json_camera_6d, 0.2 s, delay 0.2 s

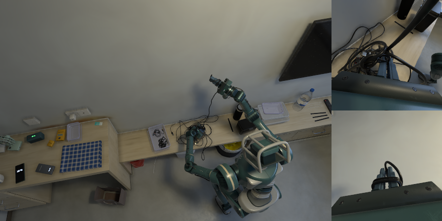R 299 -204 1432, -82 -56 14, 18 -49 -85, 9. L 344 189 2052, 64 -7 76, 60 67 -44, 5. Base. Camera 1998, -7 -50 -86
{"right": {"position": [0.299, -0.204, 1.432], "rotation": [-0.545, 0.672, -0.501, 0.183, -0.488, -0.853], "gripper": 0.009}, "left": {"position": [0.344, 0.189, 2.052], "rotation": [0.481, -0.738, -0.473, 0.596, 0.671, -0.441], "gripper": 0.005}, "base": [0.000, 0.000, 0.000]}

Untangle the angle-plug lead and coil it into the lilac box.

{"right": {"position": [0.316, -0.205, 1.438], "rotation": [-0.543, 0.674, -0.501, 0.201, -0.475, -0.857], "gripper": 0.000}, "left": {"position": [0.316, 0.175, 2.025], "rotation": [0.482, -0.737, -0.474, 0.595, 0.672, -0.440], "gripper": 0.000}, "base": [0.000, 0.000, 0.000]}
